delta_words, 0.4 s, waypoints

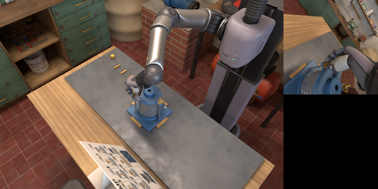R -56 718 573, 0 100 0, -75 0 67, 2, tips 5 34 103, 19 46 104, 6 52 106, -8 35 50. Base. Camera 1755, -2 78 62, 100 3 0

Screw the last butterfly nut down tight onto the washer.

R right 1 down 3 cw 1 open 1t508498501i501504501m499498499r500500500 B500500500
